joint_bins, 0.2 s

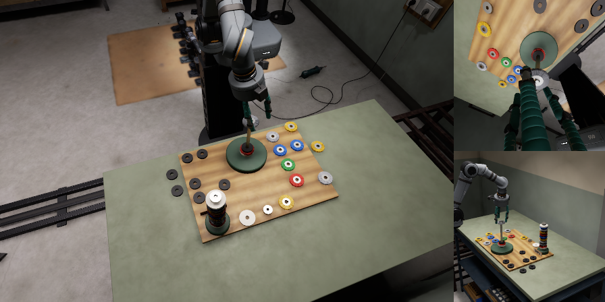R joints 56 -51 19 107 1 63 -21, 498 -85 253, 5 25 -97, -20 -95 -25, 67. Torso joints 806. Base. Camera 1012 -372 914, -53 19 -83, 33 94 0

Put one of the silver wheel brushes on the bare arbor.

128 127 130 130 130 124 128 127 128 128 128 128
